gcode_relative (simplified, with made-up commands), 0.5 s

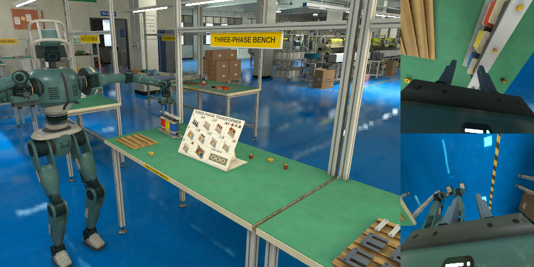R 319 -289 1124, 0 0 -100, 0 -100 0, 39. L 308 649 983, 1 1 -100, 20 98 1, 49. Base. Camera 1876 -848 1506, -61 73 -30, 77 64 0

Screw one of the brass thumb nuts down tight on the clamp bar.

T2 G91 G1 X54.8 Y-97.8 Z-34.5 A0.0 B0.2 C10.8 S49.3
